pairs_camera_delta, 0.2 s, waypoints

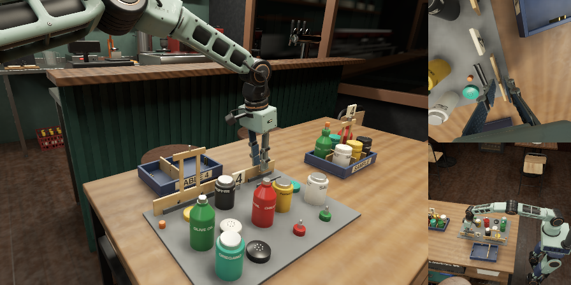R 141 60 809, 13 87 48, -57 -32 75, 24. Base. Camera 416, 2 -93 -37

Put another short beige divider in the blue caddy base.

position x=+0 y=+10 z=+4 rotation rx=-0.1 ry=+0.1 rz=-0.2 | base forward=+0 left=+0 turn_left=+0.0
